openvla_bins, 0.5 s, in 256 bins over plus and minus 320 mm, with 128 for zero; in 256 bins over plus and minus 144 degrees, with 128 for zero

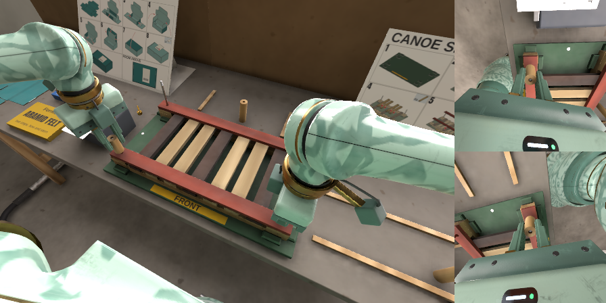R 107 113 392, -1 62 79, -43 71 -56, 20. L -265 -24 497, 0 62 78, 64 -61 48, 20. Base. Head 25 52. Camera 1295, 0 -62 -79

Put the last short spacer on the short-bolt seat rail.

128 130 131 128 128 128 0 128 130 131 128 128 128 0 128 128 128 128 128
